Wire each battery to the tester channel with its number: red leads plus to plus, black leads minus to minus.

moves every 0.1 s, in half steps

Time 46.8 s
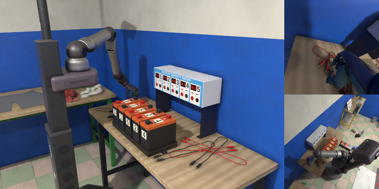C519 R479660694501600506600500495008t518530606i518563607m506543574r490540566l479539560e443530651

B500461500
B500455500
B500459500
B500473500
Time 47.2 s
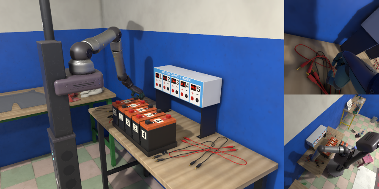C519 R489660679500600507600500495008t518530606i518563607m506543574r490540566l479539560e453529636

hold
hold
hold
hold
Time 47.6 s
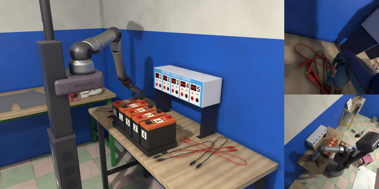C519 R489660678501600506600500495008t518530606i518563607m506543574r490540566l479539560e453530634

hold
hold
hold
hold
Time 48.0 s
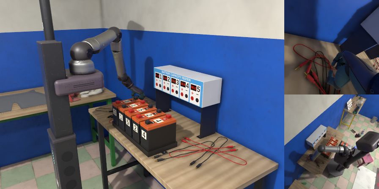C519 R489660678501600506600500495008t518530606i518563607m506543574r490540566l479539560e454530634

R491496485500502500500
R481494468500506500500
R462494445500514500500
R442494426500524500500
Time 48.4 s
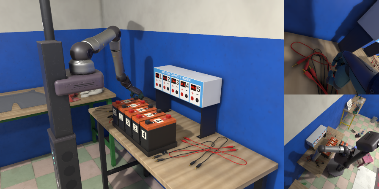C519 R486660673501600506600500491008t518530606i518563607m506543574r490540566l479539560e452528634

R421498410502534501500
R403502400503542499500e453480513
R392506396505546498500
R387506393508546497500
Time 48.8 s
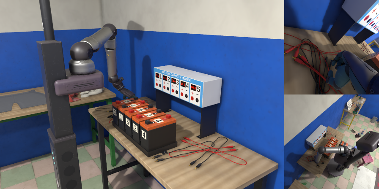C519 R472660658503600508595500469008t518530606i518563607m506543574r490540566l479539560e446524636

R386506391510542496500
R389504388510540496500
R393502383511536494500e428498517
R396500380511532494500
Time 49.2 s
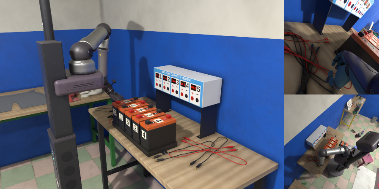C519 R455661641507599513587500450008t518530606i518563607m506543574r490540566l479539560e436524638

R398498377509528493500
R403496376509524493500
R410496379509520495500
R421496389507514494500
